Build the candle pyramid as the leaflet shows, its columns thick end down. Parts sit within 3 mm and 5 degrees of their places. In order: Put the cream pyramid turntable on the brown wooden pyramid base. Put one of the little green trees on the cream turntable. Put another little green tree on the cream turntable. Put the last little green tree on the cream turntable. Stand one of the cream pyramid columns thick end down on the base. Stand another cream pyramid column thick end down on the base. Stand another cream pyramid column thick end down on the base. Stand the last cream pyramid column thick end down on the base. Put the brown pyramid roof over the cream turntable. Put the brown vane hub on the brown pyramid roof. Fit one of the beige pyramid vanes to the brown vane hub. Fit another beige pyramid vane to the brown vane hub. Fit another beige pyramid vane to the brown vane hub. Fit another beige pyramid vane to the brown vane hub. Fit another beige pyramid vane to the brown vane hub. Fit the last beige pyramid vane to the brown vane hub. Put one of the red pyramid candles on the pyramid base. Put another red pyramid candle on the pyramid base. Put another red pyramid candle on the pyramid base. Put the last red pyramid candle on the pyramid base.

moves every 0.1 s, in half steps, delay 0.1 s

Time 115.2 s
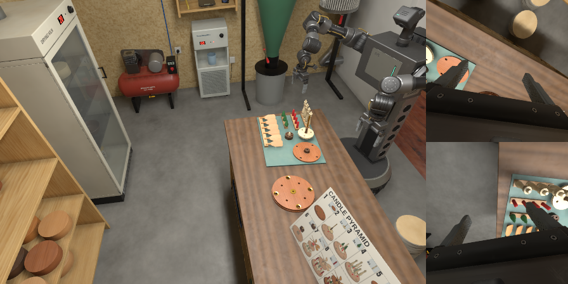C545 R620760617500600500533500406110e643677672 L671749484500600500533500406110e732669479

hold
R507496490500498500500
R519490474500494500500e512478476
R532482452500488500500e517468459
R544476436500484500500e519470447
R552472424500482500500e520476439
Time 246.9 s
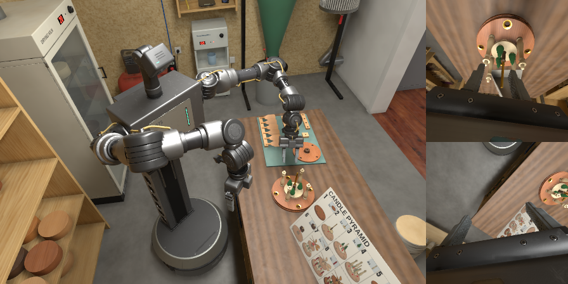C545 R504705381500600500549500587110e445624366 L576764467496589455600499490048e563684554

L573532593508504501500
L572534590507502498500
L572532590507502498500e497496510
L573534593507502498500e502494501
L574534591507504498500e505502491
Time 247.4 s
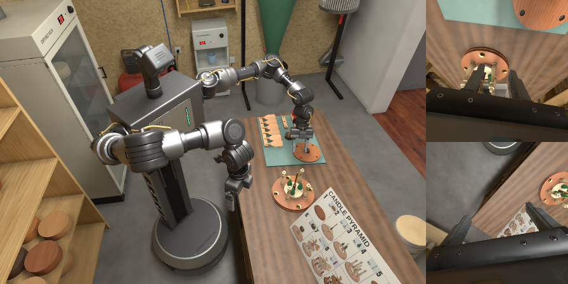C545 R504705381500600500549500587110e445624366 L595772490495592461599500487048e560683560

L572536590507502498500
L570540590508502501500
L561546578506502500500
L551550563504502499500
L533546540
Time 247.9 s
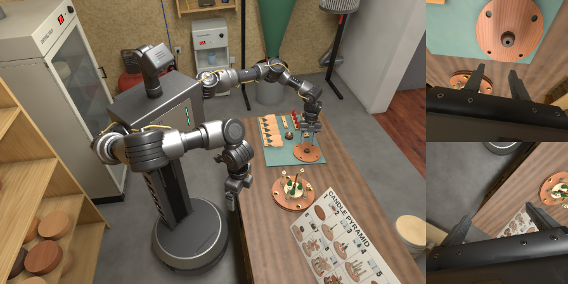C545 R505705381500600500549500587110e445624366 L612782512494594465599501485048e562686555

L517538518
L504522506
L500508500
hold
hold
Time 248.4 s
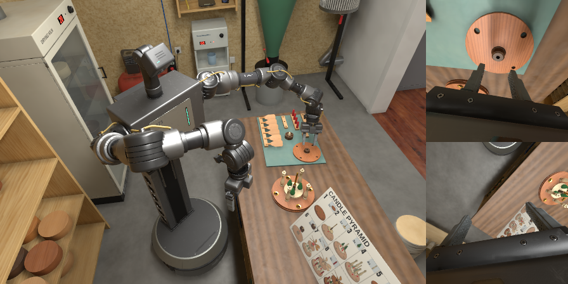C545 R505705381500600500549500587110e445624366 L615788516494594466599500485048e564691549

hold
L500512500
L498526499
L498536499
L498540499
L500538500
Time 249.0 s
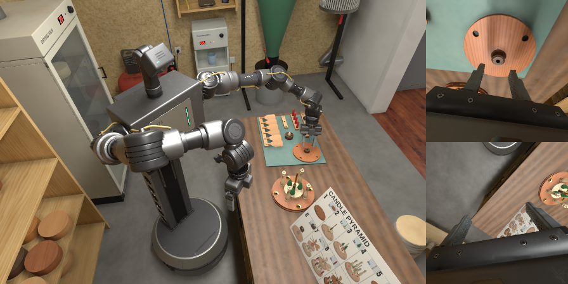C545 R505705381500600500549500587110e445624366 L615793515494594466599500485048e564694547

L500534500
L500524500
L498518499
L500510500
hold
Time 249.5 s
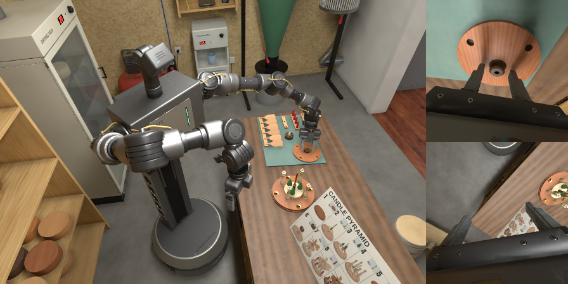C545 R505705381500600500549500587110e445624366 L615800515494594466599500485048e564699543

L500500500
hold
L500500500501500498460
L500500500501500498460
L500500500500500500460
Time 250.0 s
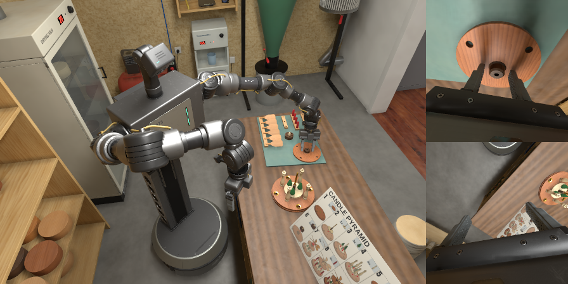C545 R505705381500600500549500587110e445624366 L615801516495594466599500485043e564700543

L500498500500500500464
hold
hold
L500496500
L498488499
L498484499
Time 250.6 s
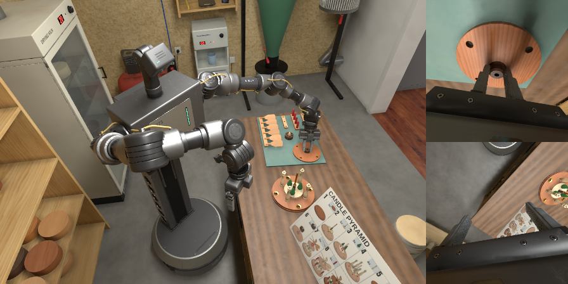C545 R505705381500600500549500587110e445624366 L615801516495594466599500485029e564700544

L500484500
L500488500
hold
hold
L498498499
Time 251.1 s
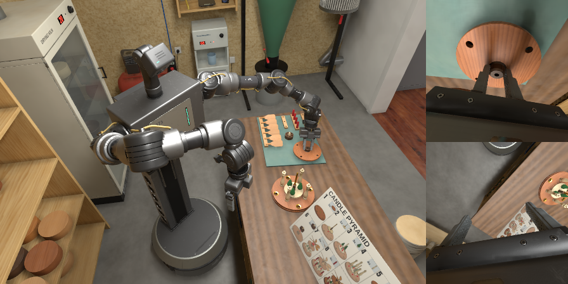C545 R505705381500600500549500587110e445624366 L615798516495594466599500485029e564697545

hold
hold
L499476497
L496452492
L488424477500498500500
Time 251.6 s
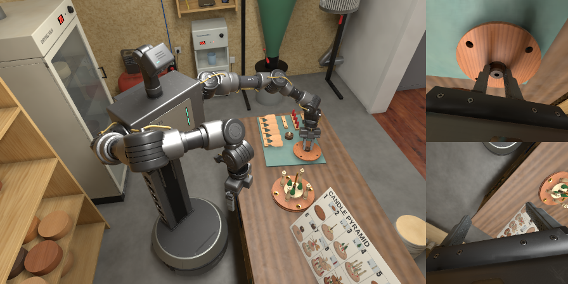C545 R505705381500600500549500587110e445624366 L615797515495594466599500485029e564697546

L475410459
L468404437499498502500
L461414425499498502500e495458522
L457428413e499470508
L454436408500496500500e502478501
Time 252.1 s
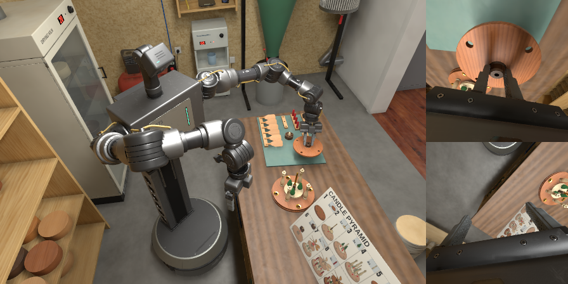C545 R504705381500600500549500587110e445624366 L609776504496594466599500486029e562685555

L453442405e503484490
L451446404498496499500e513486479
L450448402
L450448400499498502500
L450450400499498502500
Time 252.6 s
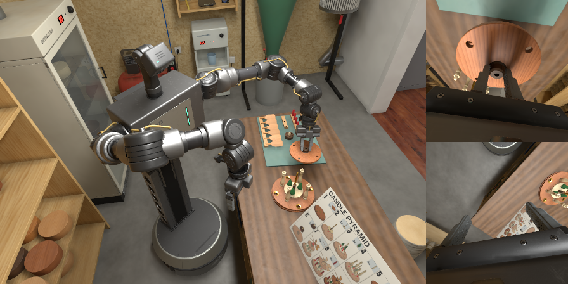C545 R505705381500600500549500587110e445624366 L597762481497594466599499490029e564681552

L450452400500496500500
L448458401500496500500
L450466402e521488429
L455492412
L466516430
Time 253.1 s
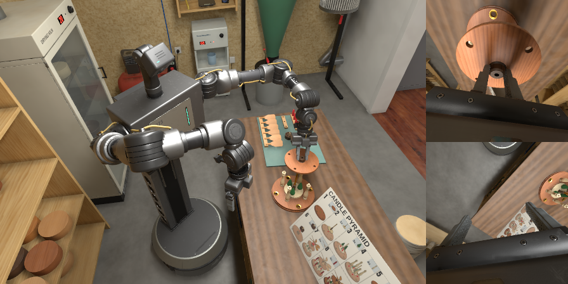C545 R505705381500600500549500587110e445624366 L585751456498594466600499492029e569679537

L479534460500498500500
L492534485
L498524499
hold
hold
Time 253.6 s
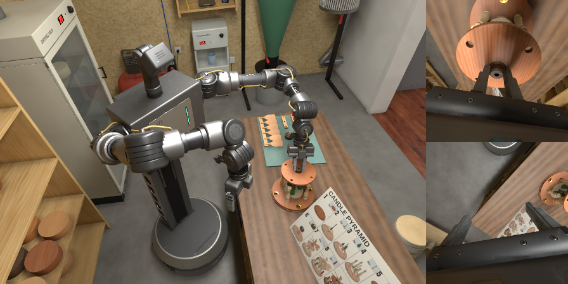C545 R505706381500600500549500587110e445624366 L580757446498594466600500493029e571682529

hold
hold
hold
L499502502499502502500
L497504501
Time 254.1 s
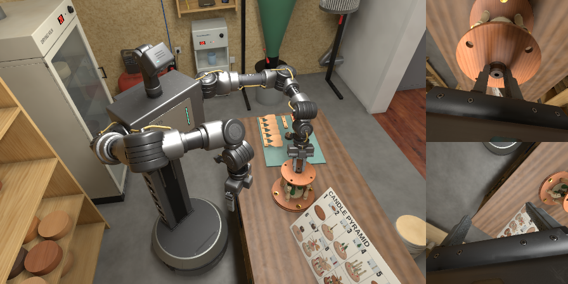C545 R505706381500600500549500587110e445624366 L580757446498594466600499493029e571682529

L497508501
L498510499
L500512500
L500512500
L500510500
